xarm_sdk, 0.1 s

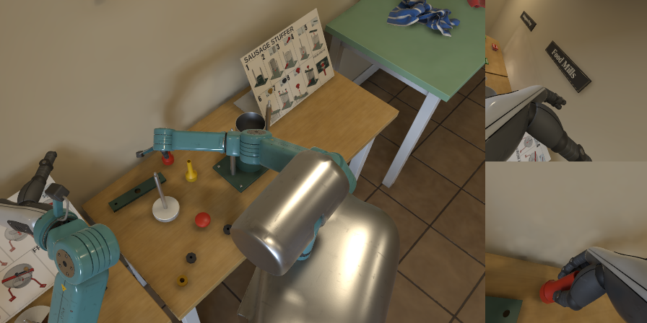R 643 -362 839, -1 0 -100, 57 -82 -1, 20, tips 15 27 124, 24 62 125, 6 63 125. L 541 132 1467, 64 -76 -11, -75 -65 14, 96, tips 15 12 123, 21 -106 124, 4 -106 125. Base. Camera 44 336 2048, 23 -52 -82, -92 -40 0
right.set_servo_cartesian([643.4, -362.2, 839.2, -179.7, 0.3, 35.0])
right.set_gripper_position(180)
right.move_thumb(15.3, 27.2, 124.4)
right.move_index(24.3, 62.1, 125.3)
right.move_middle(6.2, 63.0, 125.0)
left.set_servo_cartesian([540.7, 131.6, 1467.4, 128.1, -79.8, 2.4])
left.set_gripper_position(850)
left.move_thumb(15.1, 11.9, 123.1)
left.move_index(21.2, -105.6, 124.3)
left.move_middle(4.1, -106.2, 125.3)
base.move(0.0, 0.0, 0.0)

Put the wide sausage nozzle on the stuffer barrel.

right.set_servo_cartesian([642.3, -361.9, 875.2, -180.2, -0.7, 35.5])
right.set_gripper_position(46)
right.move_thumb(16.3, 37.3, 122.2)
right.move_index(23.3, 57.3, 124.0)
right.move_middle(6.1, 59.3, 123.4)
left.set_servo_cartesian([540.6, 131.7, 1467.4, 128.1, -79.8, 2.4])
